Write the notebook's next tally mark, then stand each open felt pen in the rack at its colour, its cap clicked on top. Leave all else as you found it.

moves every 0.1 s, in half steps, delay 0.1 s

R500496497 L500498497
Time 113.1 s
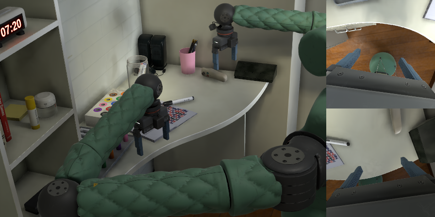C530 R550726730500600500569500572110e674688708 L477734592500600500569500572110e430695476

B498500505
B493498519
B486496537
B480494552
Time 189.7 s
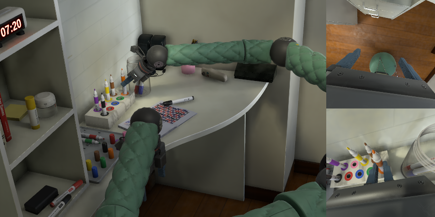C530 R443736717430565529538500592015e608704704 L478734538500600500544500590110e469694413

R500508497
R502510499
R502508499
R502508499
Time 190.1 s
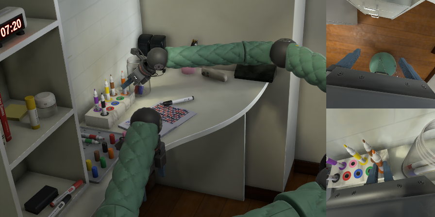C530 R442738717430565529538500592015e608705704 L478734538500600500544500590110e469694413

R502508496
R502508496
hold
hold
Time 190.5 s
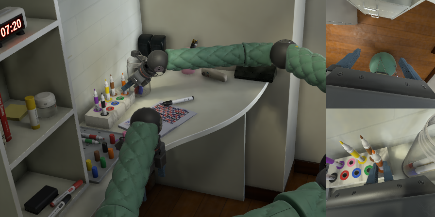C530 R443741717430565529538500592015e608706704 L478734538500600500544500590110e469694413

R502496499500500500510
R502496499500500500506
hold
R505490496
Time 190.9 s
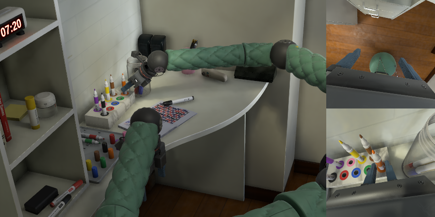C530 R443741717430565529538500592025e609706704 L478734538500600500544500590110e469694413

R511482492e497494500
R520470480503496498500e504488502
R527460466511488495500e508482504
R519460437523472488500e498478501
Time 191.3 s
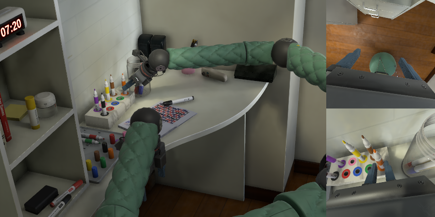C530 R445739716430565529537500593021e610704705 L478734538500600500544500590110e469694413

R501468413535458484500e480474497
R484480396545446480500
R473488388551440478500
R467490383551438478500
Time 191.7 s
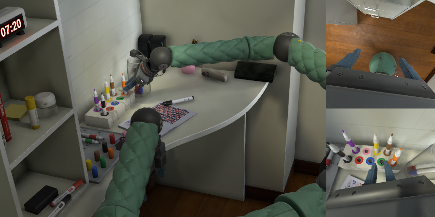C530 R446733700429566525511475596021e610699705 L478734538500600500544500590110e469695413

R466494384550438481500e432472478
R464496385551438482500e428472476
R461496385554436483500e423468469
R463502388550438484500e425476468
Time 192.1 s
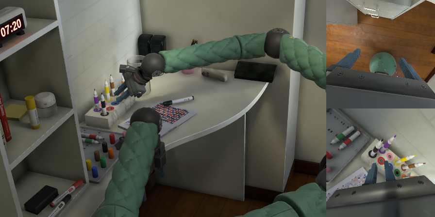C530 R438732677429568518465444575021e599692701 L478734538500600500544500590110e469694413

R459502386551436485500e421472463
R459500389551436488500
R457504386552434487500
R457506390552434490500
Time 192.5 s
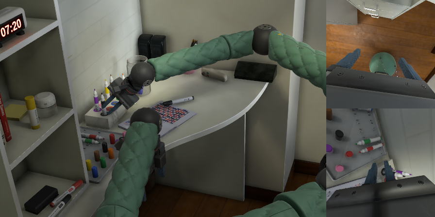C530 R430733654430570512435430528021e585686695 L478734538500600500544500590110e469694413

R456506388550434491500e417474447
R457510393550434494500e420474444
R451508392551432495500e414474436
R452516396551434495500e417484434
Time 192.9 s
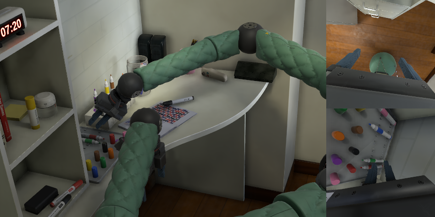C530 R420735631431572505430435470021e570679685 L478734538500600500544500590110e469694413

R449518399549434496500e416488428
R445526404548434498500e416500425
R444530419544438500500e423508428
R454530440537448500500e438514439
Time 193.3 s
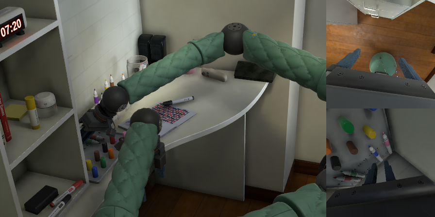C530 R409740610432574498454456422021e555674672 L478734537500600500544500590110e469694413

R469524463526464501500e454516454
R484512485514480502500
hold
R503498500
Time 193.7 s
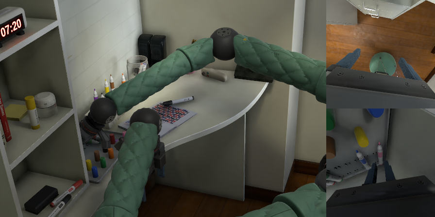C530 R401745601433574494479474406021e547675664 L478734538500600500544500590110e469694414

hold
hold
hold
hold
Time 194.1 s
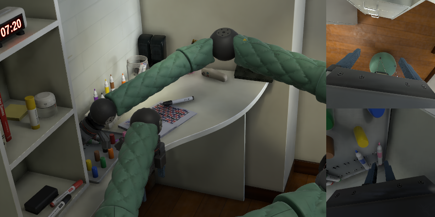C530 R401745601433574494479474406021e546675664 L478734537500600500544500590110e469694413

R504496505
hold
R505498504
hold
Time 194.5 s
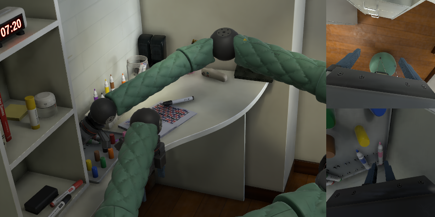C530 R401745602433574494479474406021e547675664 L478734538500600500544500590110e469694414

hold
R494504499
R487512499
R479526498
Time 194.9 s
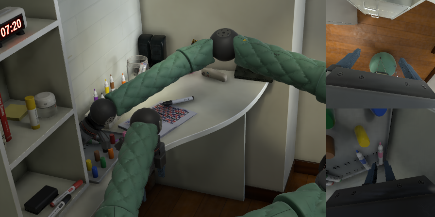C530 R400747602433574494479474406021e547675664 L478734537500600500544500590110e469694413

R472532498
R470532497
R473528497
R483516500
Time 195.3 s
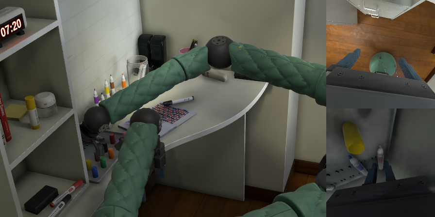C530 R394754601433574494479474406021e542681660 L478734538500600500544500590110e469694414

R493508497
R498502501
hold
hold
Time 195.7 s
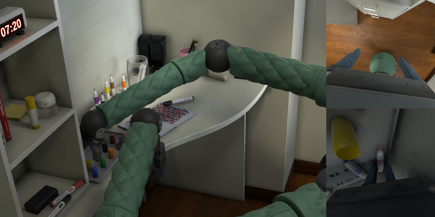C530 R392756601433574494479474406021e540683658 L478734538500600500544500590110e469694414

hold
hold
hold
R503496500500500500479
hold
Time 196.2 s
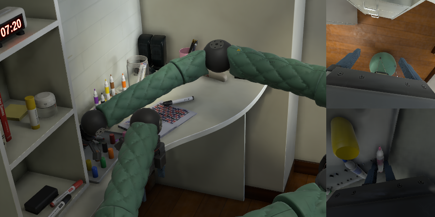C530 R392756601433574494479474406021e540683657 L478734538500600500544500590110e469694414

hold
hold
R504494502
R504484502500502500500
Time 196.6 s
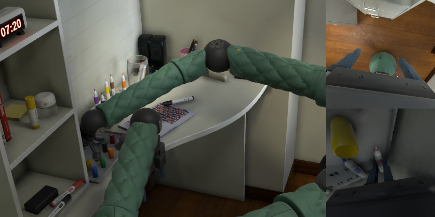C530 R392755601433574494479474406015e540683657 L478734537500600500544500590110e469694414

R509462513493510500500e499490498
R517434527481524501500
R529414550467540502500
R541412569457554502500
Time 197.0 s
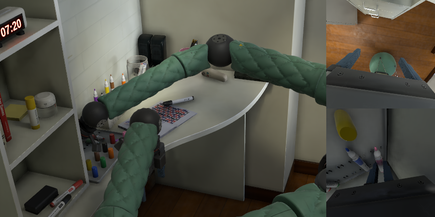C530 R394746605432573496469466411015e543679660 L478734538500600500544500590110e469694414

R546414590448562503500e554494557
R550414600444568504500e561496560
R551420601444566504500e561502557
R551426601444566504500e560506553
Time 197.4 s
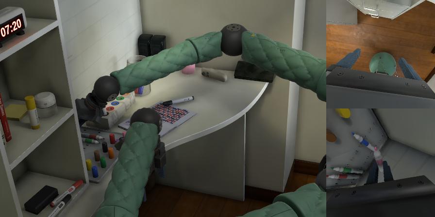C530 R403729623430571500438439451015e556675673 L478734538500600500544500590110e469694414

R549430605443566507500e561508550
R550434607443566509500e562516549
R551438614441566511500e563514546
R552444616441564511500
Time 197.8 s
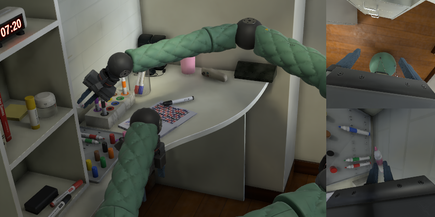C530 R413716645427568505433427511015e570675685 L478734538500600500544500590110e469694413

R548452618441562511500
R546464622439562512500e555528534
R539484622439562515500e548534529
R532504623439562515500e536544523
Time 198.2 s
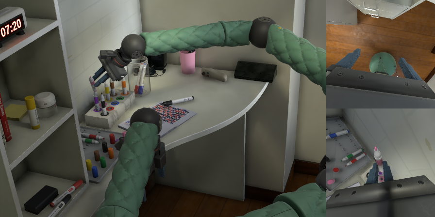C530 R422707669425565510455439566015e585678694 L478734538500600500544500590110e469695413

R519538615437562516500e527560517
R504568594439560517500e507566507
R492586567446554517500
R488586541458542513500
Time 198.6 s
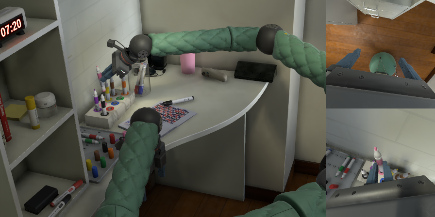C530 R425717691423562514497474596015e593687699 L478734538500600500544500590110e469694413

R490564520470528510500
R496540505485514506500
R501516502
R502502499
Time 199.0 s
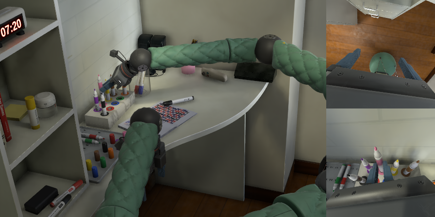C530 R423730695422560517515492599015e593698699 L478734538500600500544500590110e469695413

hold
hold
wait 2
R500494497
R499494496
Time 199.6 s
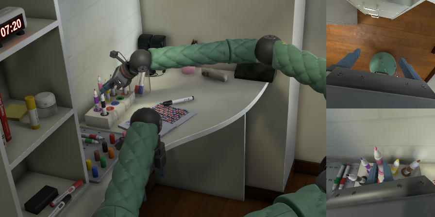C530 R423730695422560517515492599015e593698699 L478734538500600500544500590110e469695413

hold
hold
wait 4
R502498499500502500500
R503498500497502500500
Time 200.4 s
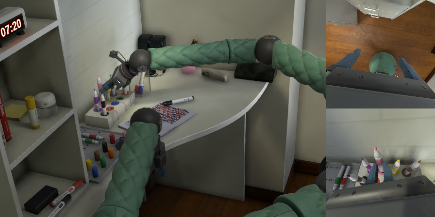C530 R423730695422560517515492599015e592698698 L478734538500600500544500590110e469695413

R504502499496502501500
R504504499
R502508499
R502508499
